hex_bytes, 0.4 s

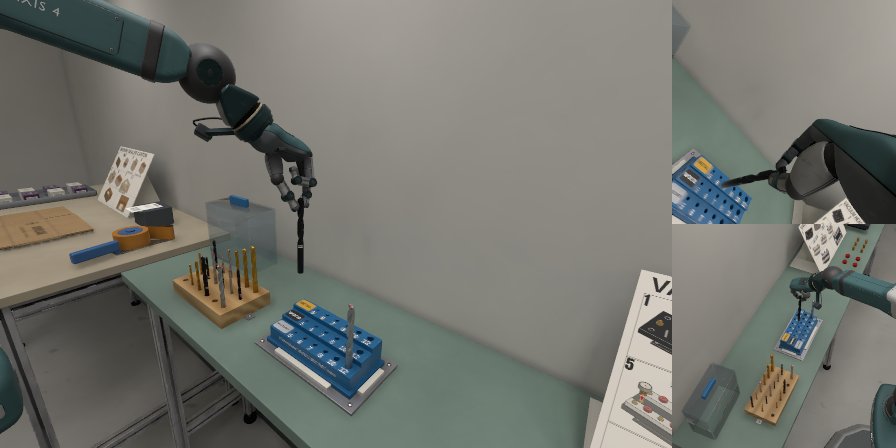R -60 151 547, 23 96 -14, 72 -7 70, 0, tips 16 36 124, 16 58 125, 7 45 64. Base. Camera 460, 1 33 94, 100 -2 0

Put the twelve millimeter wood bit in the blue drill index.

429904A768737DF98EFFF800800800800800800800800800800800800
